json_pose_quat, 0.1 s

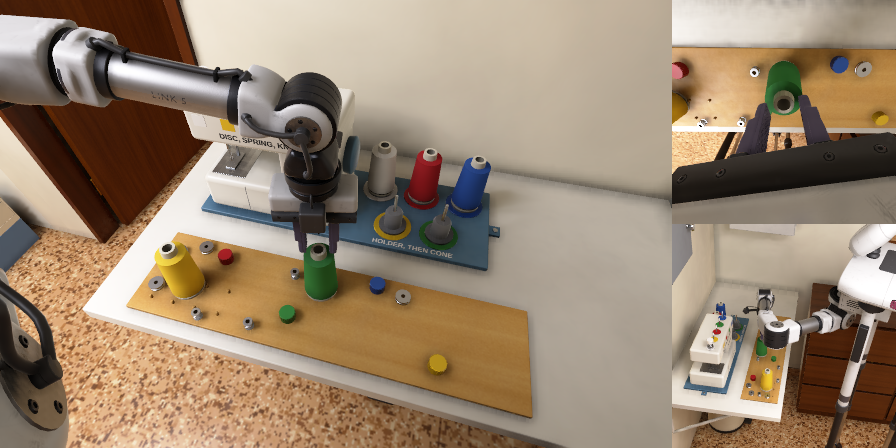R 596 19 136, -1 0 -100, 52 -85 0, 34. Base. Camera 324 -201 588, 54 37 -76, 55 -83 -1
{"arm": {"position": [0.596, 0.019, 0.136], "rotation": [0.002, -0.962, -0.272, 0.003], "gripper": 0.034}, "base": [0.000, 0.000, 0.000]}

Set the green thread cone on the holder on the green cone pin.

{"arm": {"position": [0.597, 0.020, 0.122], "rotation": [0.002, -0.962, -0.272, 0.002], "gripper": 0.029}}
